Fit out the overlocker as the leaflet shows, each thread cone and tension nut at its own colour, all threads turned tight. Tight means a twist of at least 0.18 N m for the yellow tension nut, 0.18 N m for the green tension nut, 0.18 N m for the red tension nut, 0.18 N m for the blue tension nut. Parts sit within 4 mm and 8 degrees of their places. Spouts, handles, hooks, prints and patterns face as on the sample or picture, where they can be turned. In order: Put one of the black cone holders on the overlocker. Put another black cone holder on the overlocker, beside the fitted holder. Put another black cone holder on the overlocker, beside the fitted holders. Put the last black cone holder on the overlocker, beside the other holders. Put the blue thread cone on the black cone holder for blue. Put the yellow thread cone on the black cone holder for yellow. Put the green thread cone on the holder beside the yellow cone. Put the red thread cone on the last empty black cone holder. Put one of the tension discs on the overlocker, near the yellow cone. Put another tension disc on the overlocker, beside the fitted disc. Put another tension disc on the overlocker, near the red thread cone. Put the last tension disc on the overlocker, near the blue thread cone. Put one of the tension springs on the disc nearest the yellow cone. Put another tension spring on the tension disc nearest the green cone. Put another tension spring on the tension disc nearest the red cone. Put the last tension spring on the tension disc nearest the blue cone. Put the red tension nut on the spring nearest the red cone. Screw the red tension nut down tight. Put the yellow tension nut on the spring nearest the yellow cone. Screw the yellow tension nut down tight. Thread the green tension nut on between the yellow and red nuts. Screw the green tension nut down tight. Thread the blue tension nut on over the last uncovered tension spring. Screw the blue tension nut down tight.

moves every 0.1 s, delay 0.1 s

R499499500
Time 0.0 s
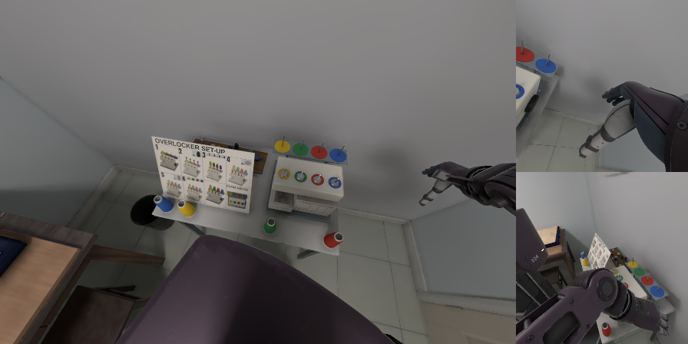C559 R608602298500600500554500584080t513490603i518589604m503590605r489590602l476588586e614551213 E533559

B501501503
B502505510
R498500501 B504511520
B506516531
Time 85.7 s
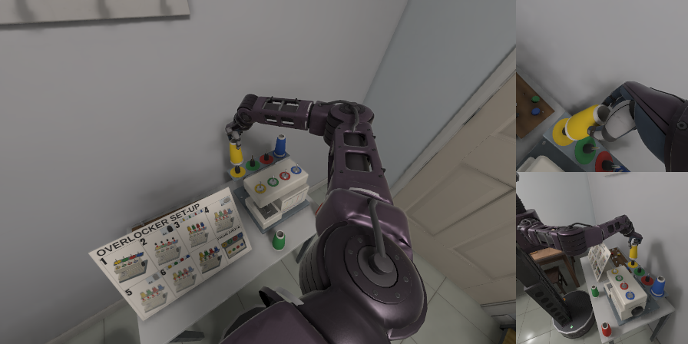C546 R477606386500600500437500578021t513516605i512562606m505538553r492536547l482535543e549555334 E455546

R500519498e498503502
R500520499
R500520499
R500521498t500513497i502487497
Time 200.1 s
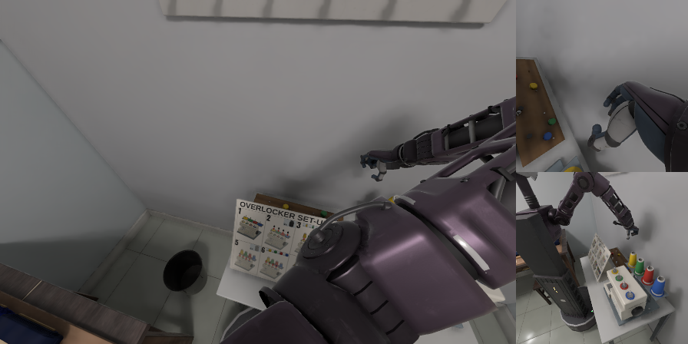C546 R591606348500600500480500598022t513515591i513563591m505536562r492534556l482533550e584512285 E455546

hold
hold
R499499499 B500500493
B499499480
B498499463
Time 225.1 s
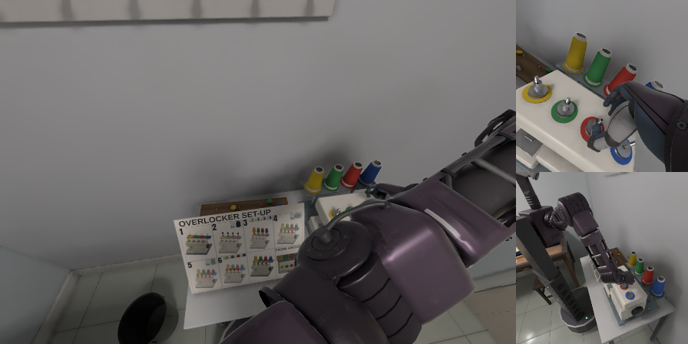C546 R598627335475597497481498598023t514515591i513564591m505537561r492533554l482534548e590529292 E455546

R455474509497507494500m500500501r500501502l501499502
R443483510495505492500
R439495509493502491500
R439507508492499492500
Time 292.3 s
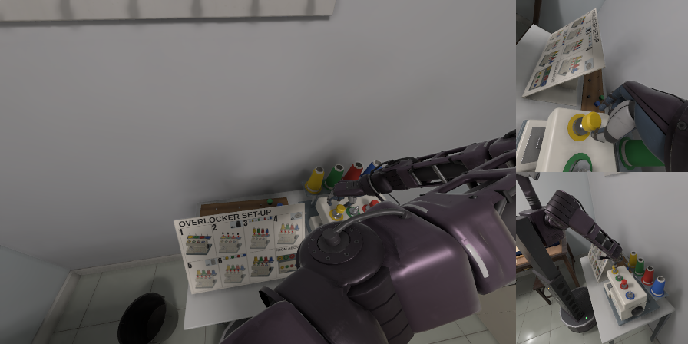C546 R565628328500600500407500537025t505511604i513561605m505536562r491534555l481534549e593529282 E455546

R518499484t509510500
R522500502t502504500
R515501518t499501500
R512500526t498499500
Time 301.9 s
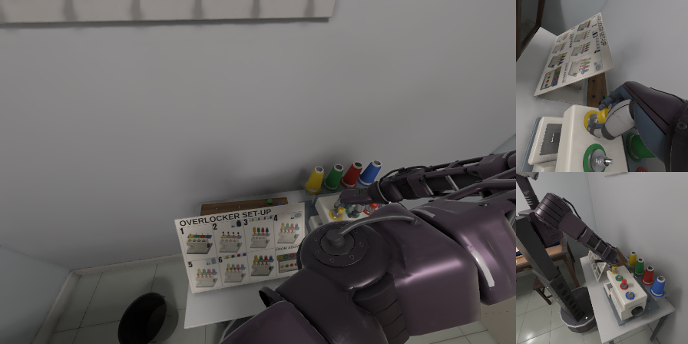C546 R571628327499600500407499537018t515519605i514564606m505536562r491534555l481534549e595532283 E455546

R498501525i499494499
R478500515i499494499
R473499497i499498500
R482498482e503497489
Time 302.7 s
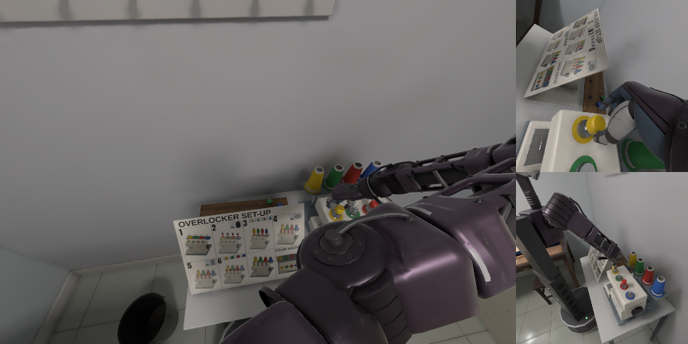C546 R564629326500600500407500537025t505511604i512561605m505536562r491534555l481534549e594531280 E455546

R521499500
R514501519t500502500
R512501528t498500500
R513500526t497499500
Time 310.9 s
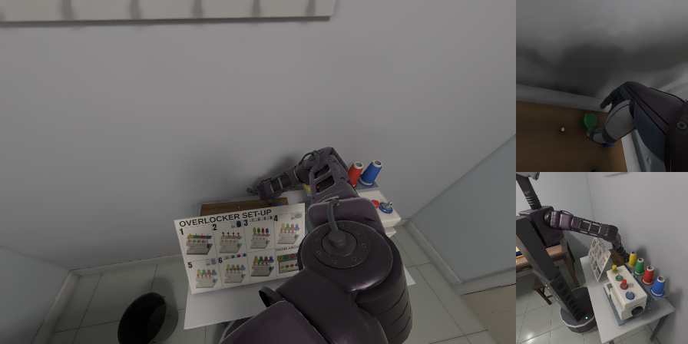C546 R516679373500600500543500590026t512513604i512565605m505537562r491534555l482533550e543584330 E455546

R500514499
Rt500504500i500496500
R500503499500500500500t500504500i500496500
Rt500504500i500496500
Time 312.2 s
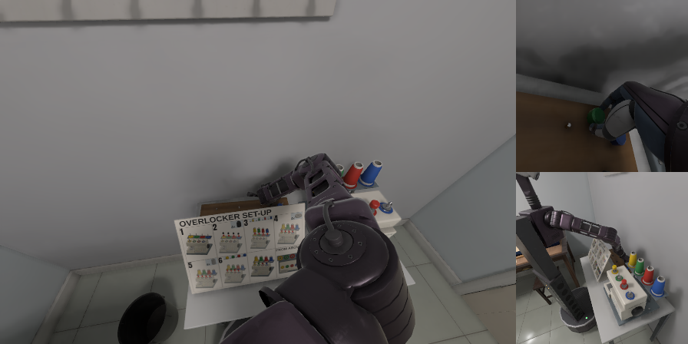C546 R516682373500600500541500591013t513521604i513556605m505537559r491534553l482533548e543585330 E455546

R514457489500486500500r500500498l500500498
R520451484500482500500t500507499i500493498m500500497r500500498l501501498
R523450480500480500500t501509498i501491498r500500498
R525452476500480500500t501510498i501490497m500500498r500500498l501501498
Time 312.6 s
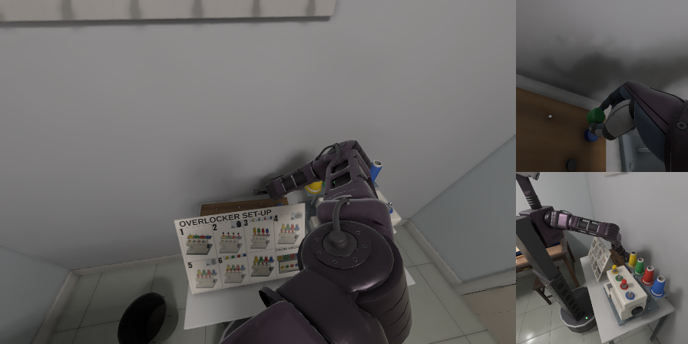C546 R523663367500600500518500598013t513521604i513556605m505537555r491534550l482534545e560572327 E455546

R526453472500479500500t501511497i502489497m500500498r500501498l500500498
R528456469500480500500t501512497l500500498
R530459466500481500500m500501498r500501498l500501499
R532462465500482501500i501489497e544465454
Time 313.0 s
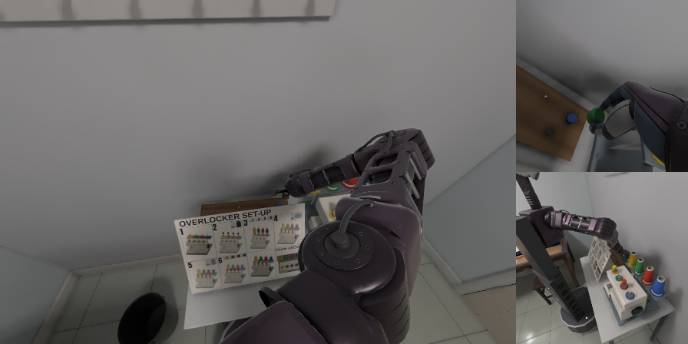C546 R533648357500600501496499600012t513521604i513555605m505537554r492535548l482534543e579558315 E455546

R534464464500482501500e540465448
R538465468500482501500e535463444
R543467474500482500500e525459447
R547468483500481500500e513456456
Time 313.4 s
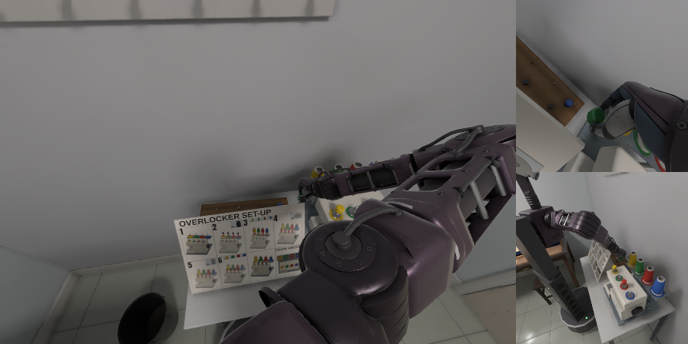C546 R547635346499600501472499596013t513521604i513555605m505538553r492535547l482535543e593544295 E455546

R549469490500481500500
R550469493499481500500
R550471490499481500500
R550478482499482499500
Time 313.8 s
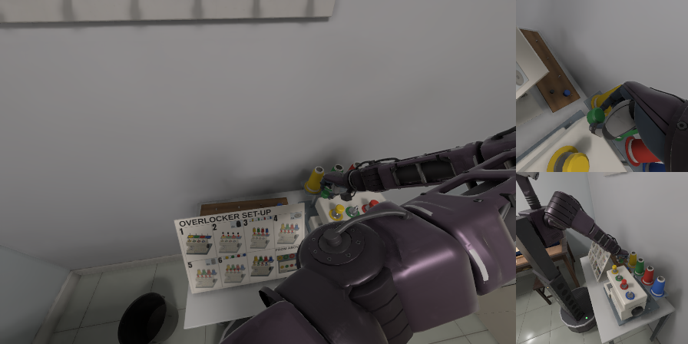C546 R566623342500600501449499586013t513521604i513555605m505538553r492535547l482535543e593528283 E455546

R548490474499484499500
R542501472499486500500
R532509477499489500500
R519510485499493500500
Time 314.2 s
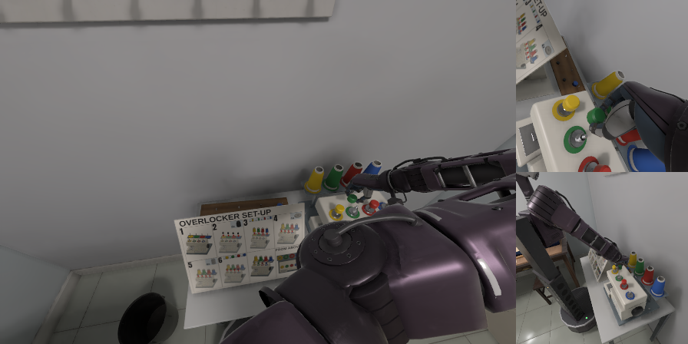C546 R584623332500600500433500574013t513521604i513555605m505538553r492535547l482535543e595528274 E455546

R508507493
hold
hold
hold
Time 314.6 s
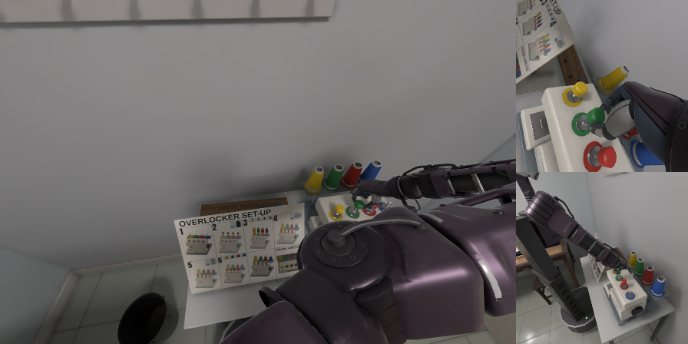C546 R585624331500600499432500573013t513521604i513555605m505538553r492535547l482535543e596529274 E455546

R498499500
hold
R497499501
hold
R497499501
hold
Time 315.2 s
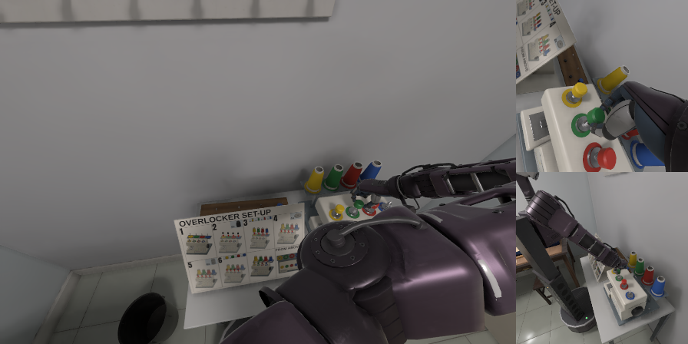C546 R585624331500600499432500573013t513521604i513555605m505538553r492535547l482535543e596529274 E455546

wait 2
R500500501
R501502501500500501500
R502504502500500502500
R501505501
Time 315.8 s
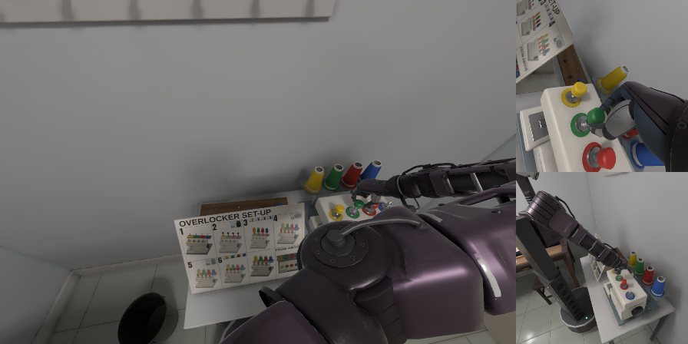C546 R585624331499600499432500574013t513521604i513555605m505538553r492535547l482535543e596530274 E455546

R499505501
R498505500
R498505500
R499505500
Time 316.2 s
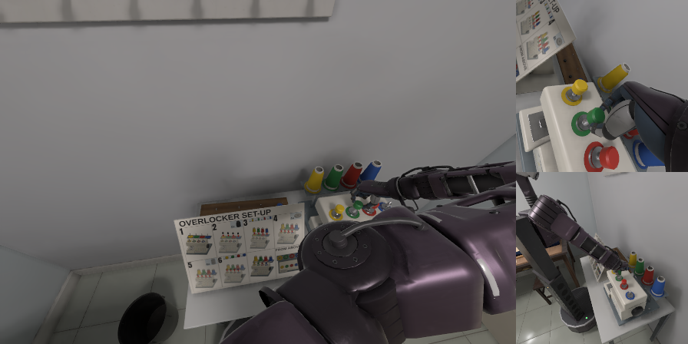C546 R586627331498600499432499574013t513521604i513555605m505538553r492535547l482535543e597532275 E455546

R499504500
hold
hold
Rt500509498i501491498r500501499
Rt500503499i500497499r500501500
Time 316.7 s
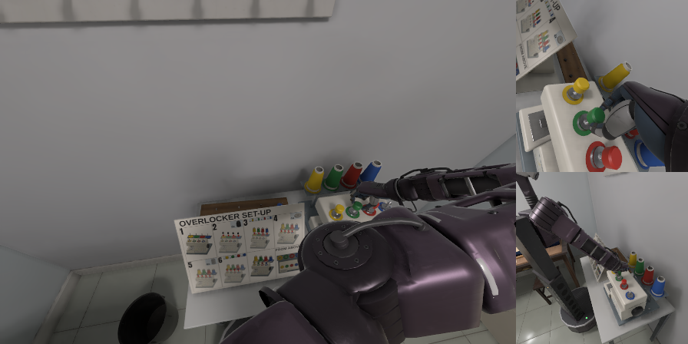C546 R586628332498600499432499573014t513521604i512556605m505538553r492536547l482535543e597533275 E455546

Rt500499500i500501500r500499500
Rt500497500i500503500r500499500
Rt500497500i500503500
R498500500
R497500497t500499500i500502500m500499503r500500501l500499501
R494499485500500499500m500500505r500499503l501498502
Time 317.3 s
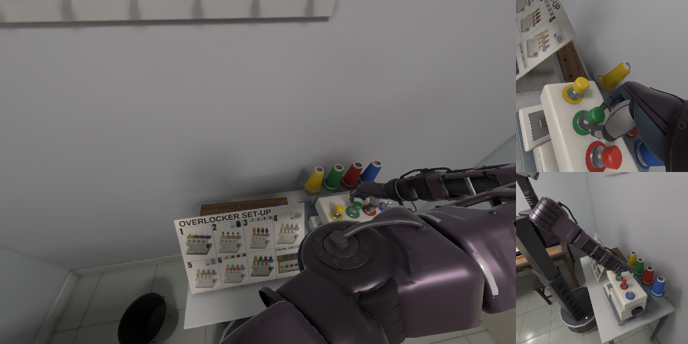C546 R585628331498600499432499573018t513518604i512559605m505538553r492535548l482535543e597533275 E455546

R493497476501500498500m500500505l500499504
R499497487m500500505r500499506
R508498506m500499504l500500503
R519500518r500500503
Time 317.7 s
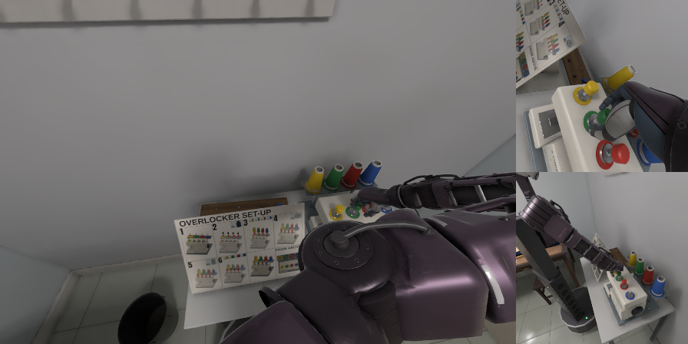C546 R585627327499600500432499573019t513518604i513563606m505537560r492534553l482533547e597532272 E455546

R523500520
R509500522i500493499l500500501
R488500523i500494499
R476499509i500499500m500500501r500500501l500500501
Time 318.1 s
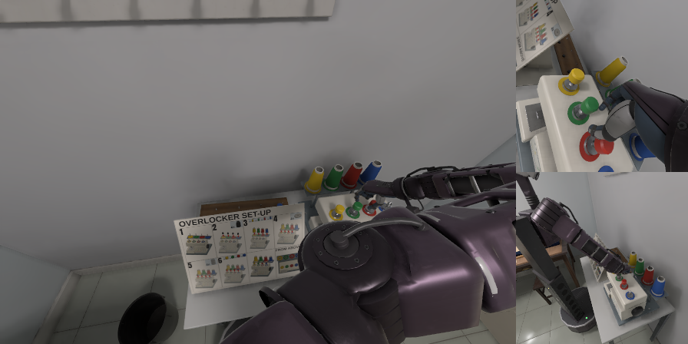C546 R587627336500600500432500573017t513518604i513559605m506536561r492534554l482533549e596533278 E455546

R475499492
R476499482l500500501
R476499481
R489499478t508506500
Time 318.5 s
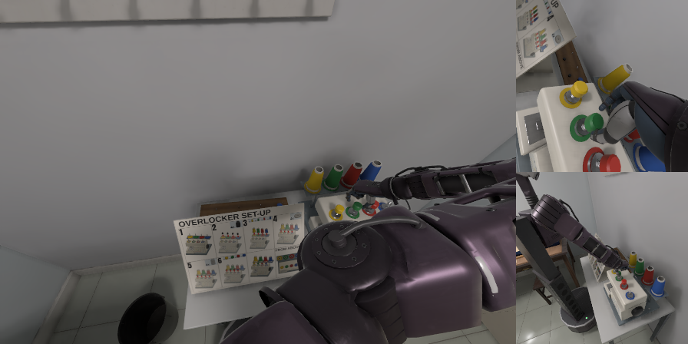C546 R579627330500600500432500573022t511513604i513560605m506536562r492534555l482533550e595531275 E455546

R507500477t507509500
R520501490t502504500e503504489
R521500508t499501500e502508503
R522500517t498499500m500500501
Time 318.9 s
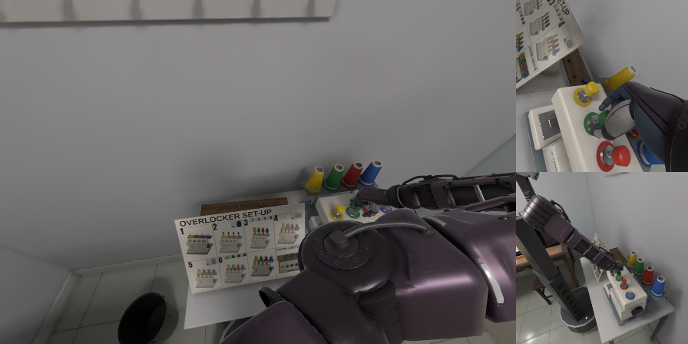C546 R585627327499600500432499573017t514519604i513563606m506536562r492534555l482533550e597532272 E455546

R523500518
R508500521
R487500523i500494499
R475499510i500499500r500500501
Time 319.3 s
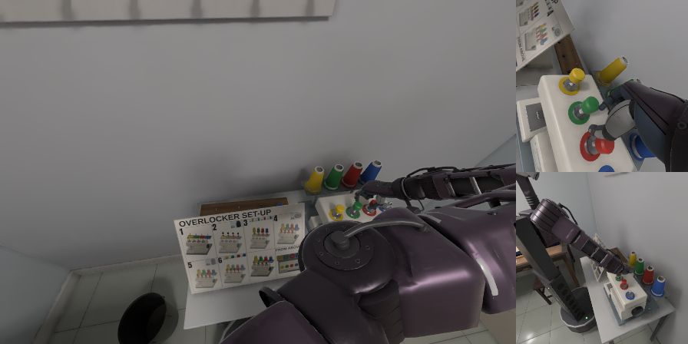C546 R587628336499600500432500573017t513518604i513560605m506536563r492534555l482533550e596534277 E455546

R476499492
R477499482
R476499481
R488499478t508505500
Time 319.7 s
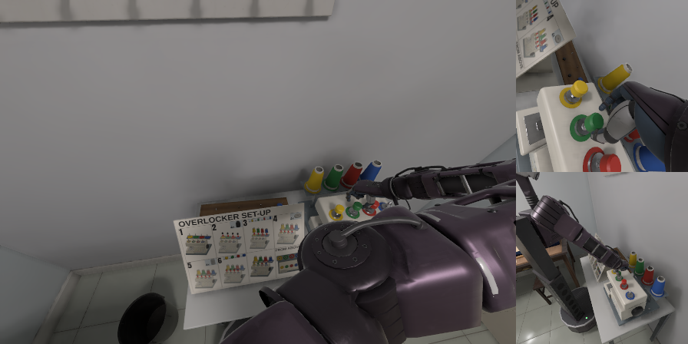C546 R580628331500600500432500573025t508511604i513561605m506536563r492534556l482533550e596531275 E455546

R507499477t508509500
R520500490t503504500
R521500507t500501500
R521500517t498499500
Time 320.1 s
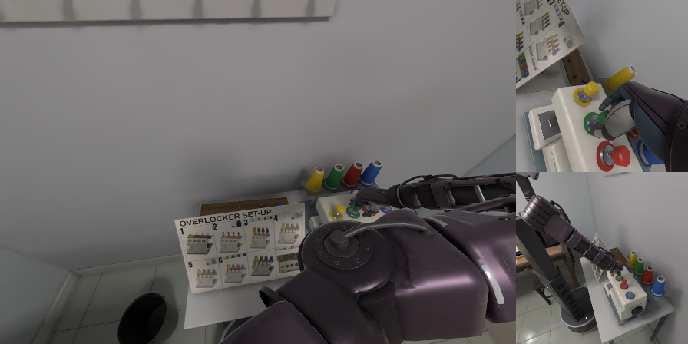C546 R586627328499600500432499573019t514519604i514565606m506536563r492534556l482533550e597532272 E455546

R523501519
R509501522i499494499
R488500523i500494499
R475499510i500499500
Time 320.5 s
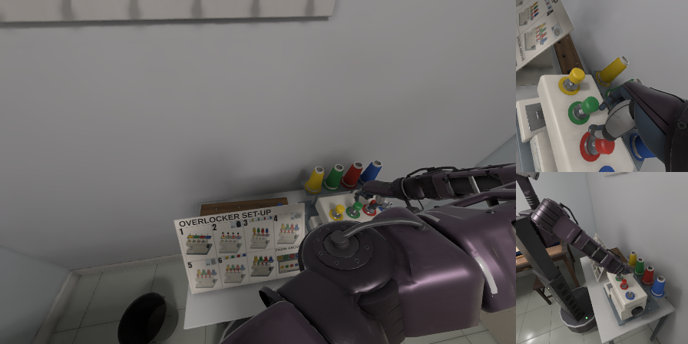C546 R589628335499600500432500573018t513518604i513560605m506536563r492534556l482533550e596534278 E455546

R475499492
R476499482
R476499480
R489499477t509506500e503499483
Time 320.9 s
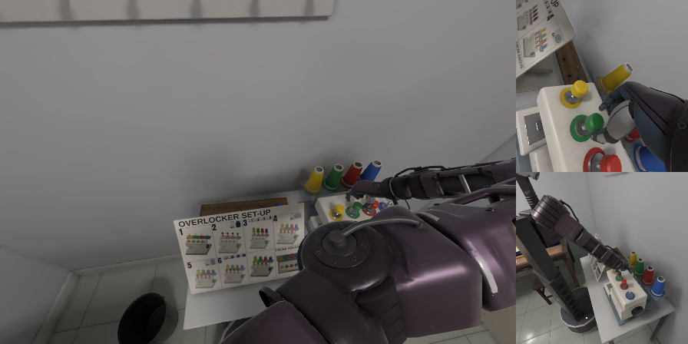C546 R580628331500600500432500573025t508511605i513561605m506536563r492534556l482533550e595531275 E455546

R508499477t508509500e504502478
R520500490t502504500e503504489
R521500508t499501500e501506505
R521500518t498499500e501509514
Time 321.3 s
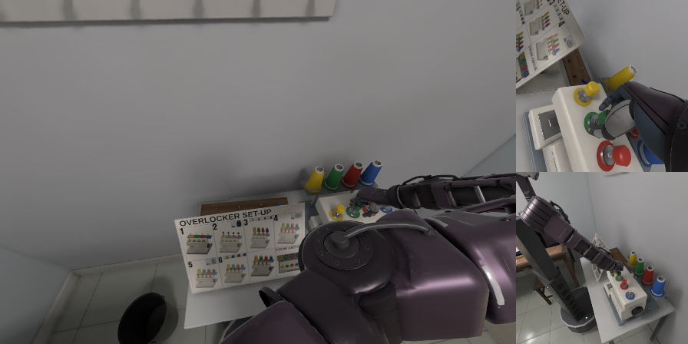C546 R585627327499600500432499573018t514519604i513563606m506536563r492534556l482533550e597532272 E455546

R523500519
R508501521i499494499
R487500522i500495499
R475499510i500499500
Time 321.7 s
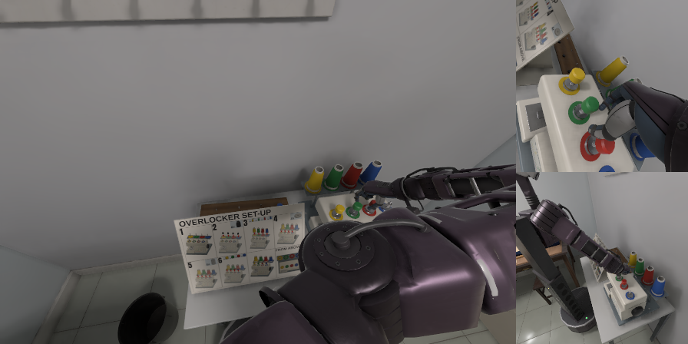C546 R588628335499600500432499573018t513518604i513560605m506536563r492534556l482533550e596534277 E455546

R476499493
R477499483
R476499481
R488499477t508506500
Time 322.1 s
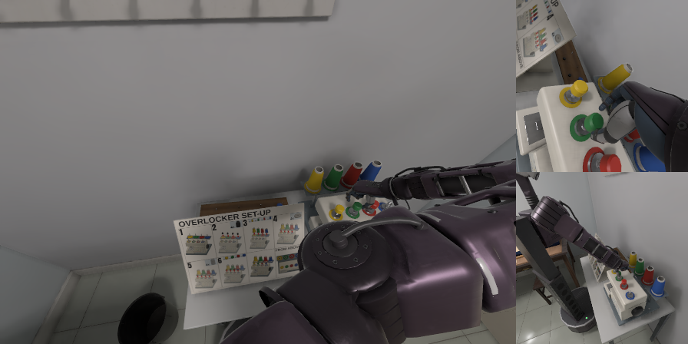C546 R581628331500600500432500573025t507511605i513561605m506536563r492534556l482533550e596532275 E455546

R507500476t508509500
R519500490t503504500
R521500508t500501500
R521500518t498499500
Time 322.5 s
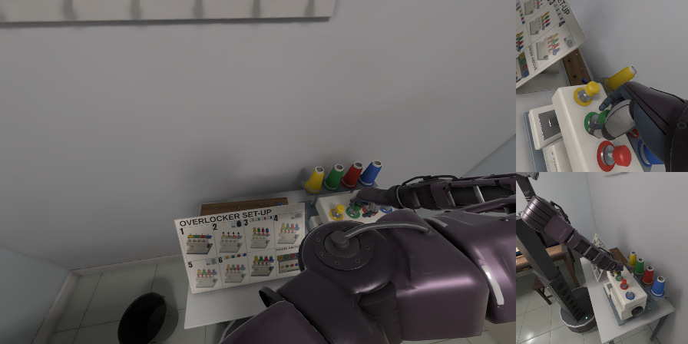C546 R585628327499600500432499573018t514519605i513563606m506536563r492534556l482533550e597532272 E455546

R525500517
R520500509i499494499
hold
Ri500499500
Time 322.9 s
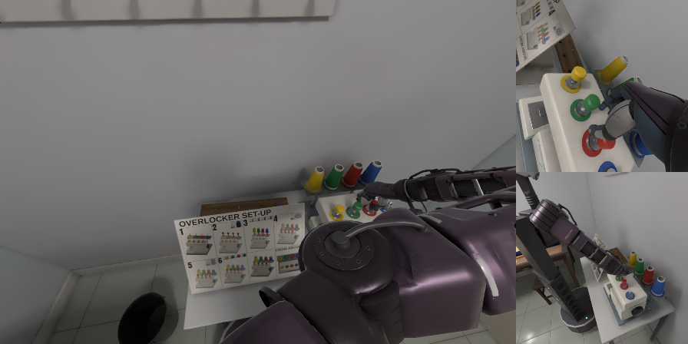C546 R592628331499600500432499573018t513518605i512560605m506536563r492534556l482533550e597534274 E455546

hold
hold
hold
R499500500
